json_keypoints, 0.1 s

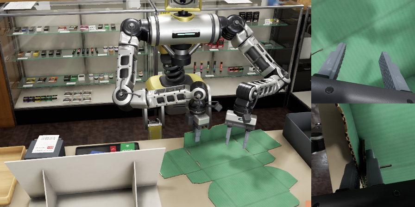R 350 -1 41, 0 1 -100, 97 24 0, 11. L 432 135 55, 16 -14 -98, -44 -90 5, 54. Base. Camera 1477 -344 818, -87 14 -47, 15 99 0
{"right": {"points": [349.6, -1.9, 161.0, 334.7, -4.9, 40.9, 364.4, 2.4, 41.0]}, "left": {"points": [412.9, 152.2, 171.9, 416.0, 102.3, 56.7, 448.7, 168.6, 52.7]}, "base": [0.0, 0.0, 0.000]}

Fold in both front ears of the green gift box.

{"right": {"points": [345.9, -2.7, 160.0, 333.3, -4.5, 40.0, 358.5, 0.3, 40.0]}, "left": {"points": [387.3, 182.7, 193.4, 394.3, 143.3, 78.7, 406.7, 179.0, 73.5]}, "base": [-0.1, 0.0, 0.000]}
